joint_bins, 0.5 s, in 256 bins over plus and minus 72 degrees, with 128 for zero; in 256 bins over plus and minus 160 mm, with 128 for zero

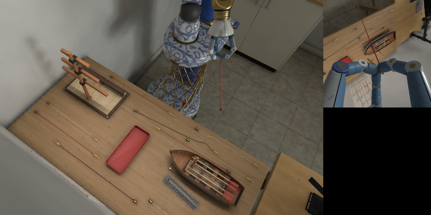R joints -34 -11 7 108 5 49 -1, 377 303 460, 39 41 -82, 64 53 56, 4, tips 0 -9 130, 10 4 133, -10 4 133. Torso joints 589. Base. Camera 1014 420 1152, -41 -23 -88, -57 82 6

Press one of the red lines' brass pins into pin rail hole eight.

128 128 128 128 128 128 128 0 128 128 128 128 128 128 128 128 128 128 115 138 130
